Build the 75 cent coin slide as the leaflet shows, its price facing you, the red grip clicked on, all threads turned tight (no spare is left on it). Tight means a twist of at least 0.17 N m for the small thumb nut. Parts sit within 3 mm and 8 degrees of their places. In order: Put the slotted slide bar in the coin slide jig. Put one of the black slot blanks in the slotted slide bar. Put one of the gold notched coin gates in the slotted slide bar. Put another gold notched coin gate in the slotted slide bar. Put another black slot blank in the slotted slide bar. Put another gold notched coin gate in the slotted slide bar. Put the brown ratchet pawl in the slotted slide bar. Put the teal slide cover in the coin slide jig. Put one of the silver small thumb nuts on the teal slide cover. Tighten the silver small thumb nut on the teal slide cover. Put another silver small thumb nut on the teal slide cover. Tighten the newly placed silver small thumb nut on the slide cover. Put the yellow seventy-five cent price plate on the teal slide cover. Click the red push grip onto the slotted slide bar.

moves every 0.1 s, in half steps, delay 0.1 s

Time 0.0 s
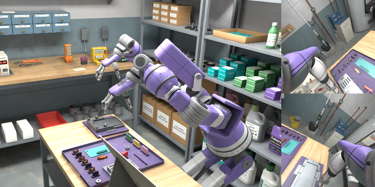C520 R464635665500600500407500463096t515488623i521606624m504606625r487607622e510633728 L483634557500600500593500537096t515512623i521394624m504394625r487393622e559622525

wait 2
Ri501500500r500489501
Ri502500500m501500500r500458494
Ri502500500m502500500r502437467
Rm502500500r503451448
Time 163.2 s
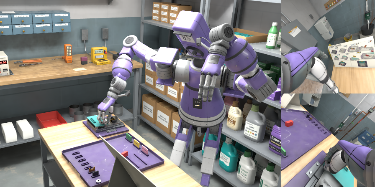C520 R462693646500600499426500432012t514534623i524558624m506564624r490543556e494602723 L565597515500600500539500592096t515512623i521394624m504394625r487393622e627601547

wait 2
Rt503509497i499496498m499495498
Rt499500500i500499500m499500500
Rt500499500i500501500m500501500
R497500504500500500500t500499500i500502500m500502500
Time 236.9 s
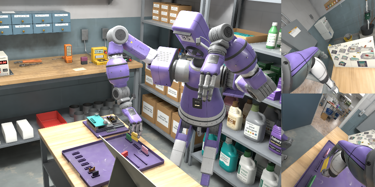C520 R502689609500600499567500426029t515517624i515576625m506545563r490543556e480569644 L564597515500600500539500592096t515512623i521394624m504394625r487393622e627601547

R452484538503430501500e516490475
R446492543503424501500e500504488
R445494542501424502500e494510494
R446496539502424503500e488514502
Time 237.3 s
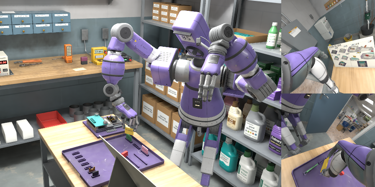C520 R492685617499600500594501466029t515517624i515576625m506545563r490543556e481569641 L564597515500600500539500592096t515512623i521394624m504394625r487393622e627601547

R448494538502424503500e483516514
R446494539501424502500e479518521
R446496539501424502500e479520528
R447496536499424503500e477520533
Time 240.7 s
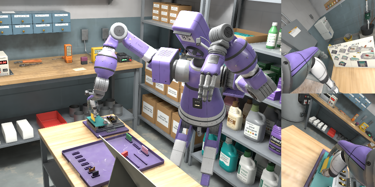C520 R443685653504600492451508587029t515517624i515576625m506545563r490543556e475573669 L564597515500600500539500592096t515512623i521394624m504394625r487393622e627601547

R497502502503500501500
R499504498506500503500
R501506497507500505500
R501508497507500505500
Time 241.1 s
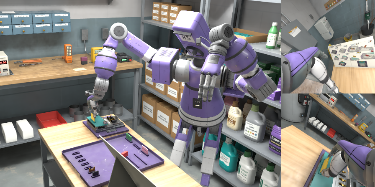C520 R442686653502600495451505587029t515516625i514576626m506545562r490543556e475574667 L565597515500600500539500592096t515512623i521394624m504394625r487393622e627601547

hold
R500502500
hold
hold
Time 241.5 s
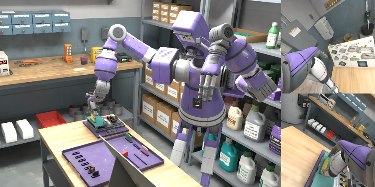C520 R442687653501600497451503587029t515516625i514576626m506545562r490543556e474575666 L564597515500600500539500592096t515512623i521394624m504394625r487393622e627601547

R502504499503500501500
R503506496505500502500t500514498i502487498
R501504497504500503500t500505500i501496500
Rt500499500i500501500
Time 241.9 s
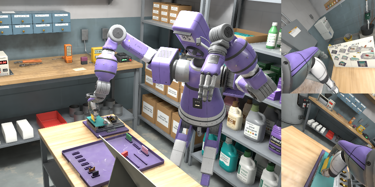C520 R443687653500600499451501587029t515516625i514576626m506545562r490543556e473575665 L564597515500600500539500592096t515512623i521394624m504394625r487393622e627601547

Rt500499500
Rt500498500i499501500
Rt500498500i500502500
Rt500495500i500506500m500500502r500499502
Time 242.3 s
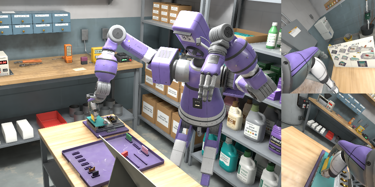C520 R443687653499600500451500587033t515514625i514578626m506545562r490543556e473576665 L564597515500600500539500592096t515512623i521394624m504394625r487393622e627601547

Rt500495500i501507500m500499506r500499505
Ri501504500m500499508r500497506
Rt500499500m500499507r500498506
Rm500500505r500499505
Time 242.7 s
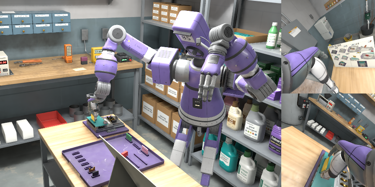C520 R443687653499600500451500587040t515509625i515584626m506544568r490541560e473576665 L564597515500600500539500592096t515512623i521394624m504394625r487393622e627601547

Rm500500504
Rr500500502
hold
hold
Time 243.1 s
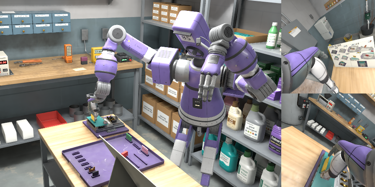C520 R443687653499600500451500587040t515509625i515584626m506543574r490540565e473576665 L564597515500600500539500592096t515512623i521394624m504394625r487393622e627601547

R504480495500502500500
R512462484500508500500
R533466452500524500500
R555486417502540499500e493510447
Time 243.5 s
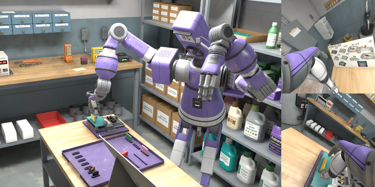C520 R446682649499600499457500590040t515509625i515584626m506543574r490540566e475573664 L565597516500600500539500592096t515512623i521394624m504394625r487393622e627601547

R566506401502548499500e485528424
R569516398501550497500t500501500i500498500e485536419
R571520397499550498500t500504500i500496500e482548430
R572520398499550498500e487550432
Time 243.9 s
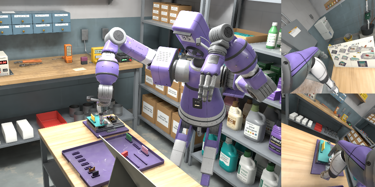C520 R458683630499600501487499599039t515510625i515583626m506543574r490540566e473577651 L564597515500600500539500592096t515512623i521394624m504394625r487393622e627601547

R568520400499550498500i500496500e490554437
R569520398497550499500t500499500i500499500e491558443
R571522397497552499500t500505499i500494499m500500499e493562447
R568522400499550498500t500501500i500499500m500500501e499562445
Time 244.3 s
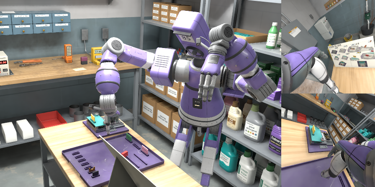C520 R473687609499600501522499598034t515512625i515579626m506543574r490540566e471588637 L564597515500600500539500592096t515512623i521394624m504394625r487393622e627601547

R566522401499550498500t500503500i500497500m500501500e505560447
R563522408497546499500t500499500i500502500m500500501e507560450
R553522423497540499500t500501500e510544460
R543524437497532499500t500499500e514530460
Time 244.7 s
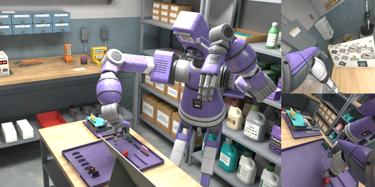C520 R487692588500600501556499583031t515515624i515578625m506544575r490540566e473603623 L564597515500600500539500592096t515512623i521394624m504394625r487393622e627601547

R526528460497520499500e511524475
R514528481m500500499
R503518494497504499500
hold
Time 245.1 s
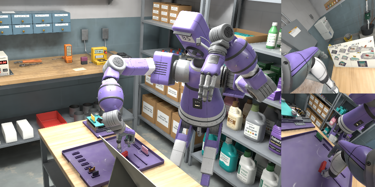C520 R491697583500600500563500577032t515514624i515578625m506544574r490540566e475607619 L564597515500600500539500592096t515512623i521394624m504394625r487393622e627601547

R498500501500500500500
R500500500
hold
hold
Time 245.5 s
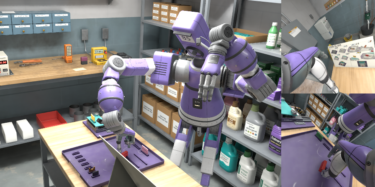C520 R491697583500600500563500577032t515514625i515578625m506543574r490540566e475607619 L564597515500600500539500592096t515512623i521394624m504394625r487393622e627601547

hold
R499514498
R499528498
R500532500
R500524500
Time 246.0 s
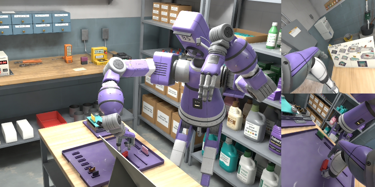C520 R491701582501600500563499577032t515514625i515578625m506543574r490540566e475609618 L564597515500600500539500592096t515512623i521394624m504394625r487393622e627601547

R500514500
hold
hold
Rt500503500i500497500
Rt500505500i500495500
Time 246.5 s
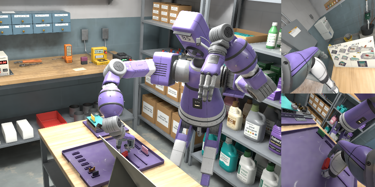C520 R491703582500600500563500578032t515514625i515578625m506543574r490540566e475610617 L564597515500600500539500592096t515512623i521394624m504394625r487393622e627601547

Rt500505500i500495500
Rt500505500i500495500
Rt500504500i500495500
Rt500504500i500495500
